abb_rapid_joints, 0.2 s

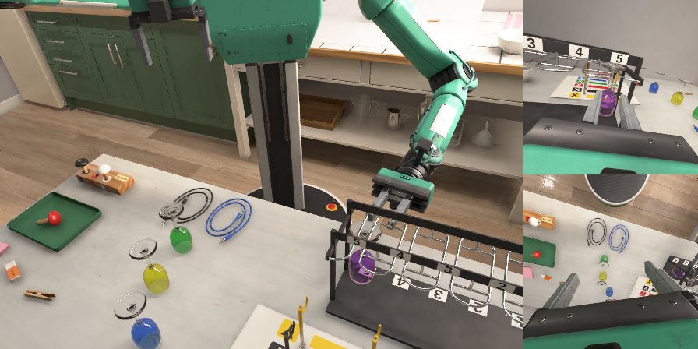R joints 111 40 -87 113 -68 98 -104, 481 -140 412, 0 0 -100, 0 100 0, 110. L joints 13 44 -31 100 -24 5 -112, 656 236 131, 83 -56 0, -56 -83 0, 29. Torso joints 685. Camera 1198 90 670, -79 -11 -61, -5 99 -11
T_ROB_R: MoveAbsJ [111.4,39.7,-87.4,113.4,-68.3,98.0,-104.3], vmax, fine, tool0;
T_ROB_R: g_MoveTo 110.0;
T_ROB_L: MoveAbsJ [12.7,44.0,-31.0,100.1,-23.8,5.2,-112.2], vmax, fine, tool0;
T_ROB_L: g_MoveTo 28.5;
Set_torso [685.1];

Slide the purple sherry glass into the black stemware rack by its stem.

T_ROB_R: MoveAbsJ [111.4,39.6,-87.5,113.3,-68.4,98.1,-104.4], vmax, fine, tool0;
T_ROB_L: MoveAbsJ [7.7,45.4,-27.0,102.7,-23.9,6.7,-112.5], vmax, fine, tool0;
